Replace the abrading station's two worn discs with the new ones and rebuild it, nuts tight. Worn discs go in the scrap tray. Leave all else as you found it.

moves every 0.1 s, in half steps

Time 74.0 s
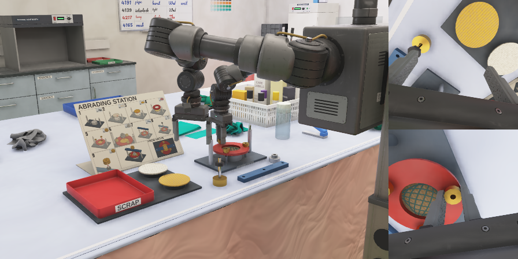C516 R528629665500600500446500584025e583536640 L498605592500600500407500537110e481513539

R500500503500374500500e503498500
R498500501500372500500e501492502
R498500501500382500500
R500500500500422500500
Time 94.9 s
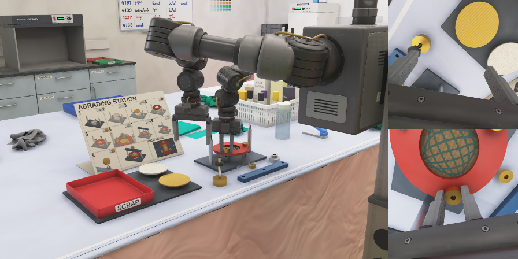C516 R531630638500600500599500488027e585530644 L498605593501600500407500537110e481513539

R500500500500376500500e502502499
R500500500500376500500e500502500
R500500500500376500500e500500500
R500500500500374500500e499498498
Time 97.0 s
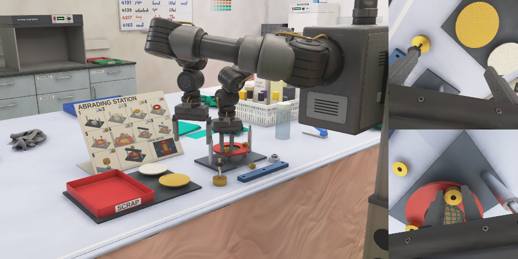C516 R531630637500600500401500486027e584526643 L498605592500600500407500537110e481513539

hold
hold
hold
R500498500500526500500
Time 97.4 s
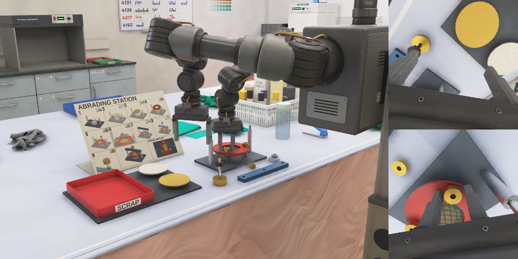C516 R531630638500600500401500487037e584526643 L498606593500600500407500537110e481513539

R500500500500572500500
R500500500500608500500
R500500500500624500500
R502500499500626500500
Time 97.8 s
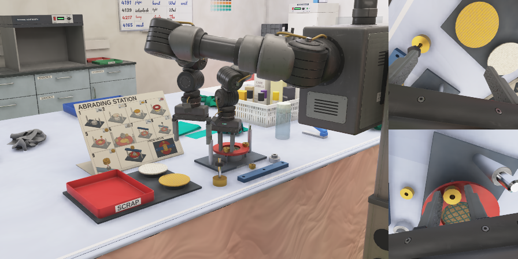C516 R531630638500600500412500548037e585530645 L498606593500600500407500537110e481513539

R502500499500626500500
R502500499499626498500
R500500500500626500500
R500500500500626500500e502518503
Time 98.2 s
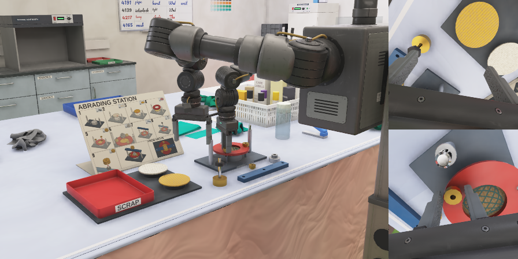C516 R531630638500600499470501595037e587537646 L498605593500600500407500537110e481513539

R500500500502624499500e500508497
R500500500500624500500e497500500
R500500500500626500500e500502500
R501500502500626500500e497500500
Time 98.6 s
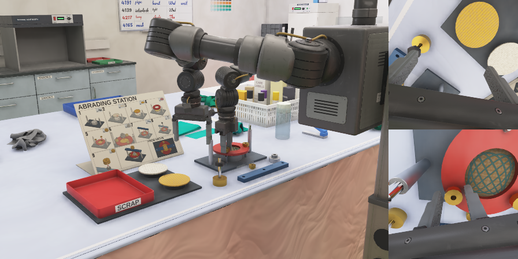C516 R531630638500600500563500578037e587538646 L498605592501600500407500537110e481513539

R501500502500624500500e500500500
R502500499500624500500e497500500
R502500499500626500500e497496500
R499498498500626500500
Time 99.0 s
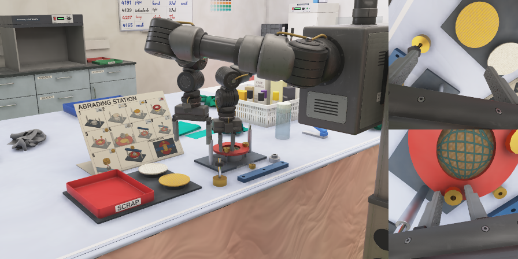C516 R531630638500600500600500502037e587538646 L498606593500600500407500537110e481513539

R500498500500626500500e500502500
R502500499500626500500e496498498
R501500502500624500500e496494498
R500500500500626500500e498496497
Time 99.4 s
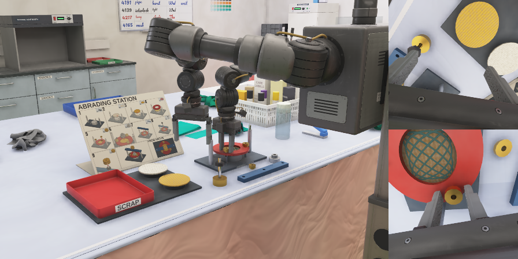C516 R531630638500600500574500433037e587537646 L498605593500600500407500537110e481513539

R500500500500626500500e499504498
R500500500500624500500e499504498
R500500500500626500500e502502499
R500500500500600500500
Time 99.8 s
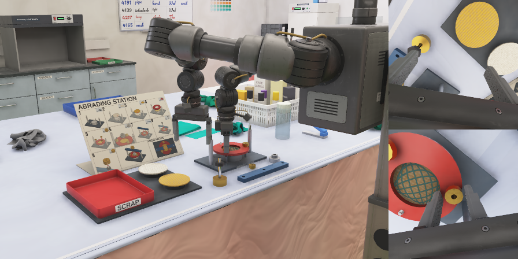C516 R531630638500600501485501401037e587538646 L498605593500600500407500537110e481513539

R502500499500554500500
hold
hold
hold
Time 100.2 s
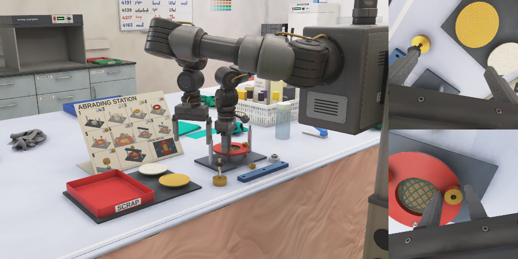C516 R531630638500600500462501408037e587539646 L498605593500600500407500537110e481513539

R500500500500498500478
hold
hold
hold
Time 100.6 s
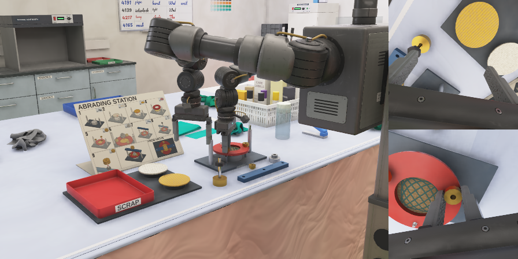C516 R531630638500600500462501407027e587539646 L498605592500600500407500537110e481513539

R500498500498474501500e500486503
R500498500498428501500
R500498500498392501500
R500498500498376501500
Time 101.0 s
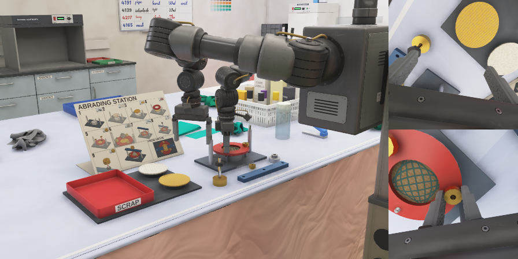C516 R531630638500600500503500400027e587536646 L498605592500600500407500537110e481513539

R501498502500374500500e490464493
R501498502500374500500
R501498502500374500500e494480495
R501498502500374500500e499494498
